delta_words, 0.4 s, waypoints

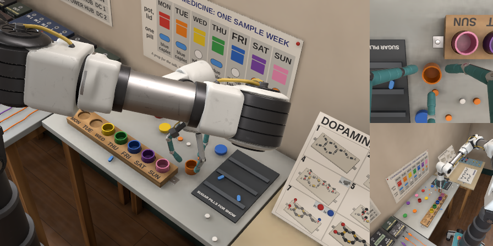R 43 962 872, 0 100 0, -34 0 94, 55, tips 0 -34 199, 30 17 199, -29 17 200. Base. Camera 1805, 2 68 73, 100 -2 0

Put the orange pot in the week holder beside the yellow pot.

R down 20 away 1 close 35t500515501i487493501m508494500 B500500500
